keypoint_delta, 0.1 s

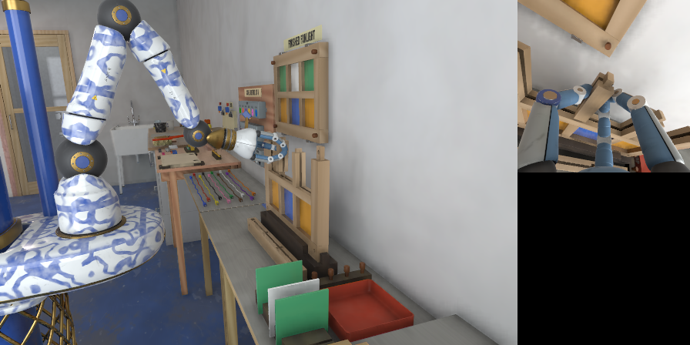R 62 171 1024, 93 27 26, 27 -1 -96, 10, tips 0 -26 145, 4 4 145, -5 4 146. Base. Camera 1263, -1 22 97, 100 4 0

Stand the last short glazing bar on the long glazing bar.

R498507503500493512508491475t500529485i468480466m533480466 B500500500
